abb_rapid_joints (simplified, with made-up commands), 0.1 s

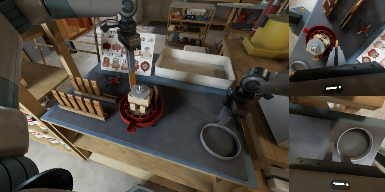R joints 101 45 -114 113 -89 72 -24, 559 -246 60, 1 0 -100, -100 1 -1, 24. L joints 115 41 -106 100 108 -88 13, 603 230 244, 0 0 -100, 69 72 0, 8. Torso joints 657. Base. Head 17 46. Camera 133 23 583, 66 20 -72, 29 -96 0
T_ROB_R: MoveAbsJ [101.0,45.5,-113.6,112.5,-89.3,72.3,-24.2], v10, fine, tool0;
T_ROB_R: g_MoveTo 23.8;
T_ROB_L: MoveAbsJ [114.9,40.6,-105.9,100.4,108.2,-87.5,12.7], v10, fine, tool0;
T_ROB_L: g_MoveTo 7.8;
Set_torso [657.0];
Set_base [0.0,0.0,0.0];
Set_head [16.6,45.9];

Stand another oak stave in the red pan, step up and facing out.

T_ROB_L: MoveAbsJ [112.8,37.3,-102.7,100.4,107.9,-87.8,-8.2], v150, fine, tool0;
T_ROB_L: g_MoveTo 0.0;
Set_base [0.0,0.1,0.0];
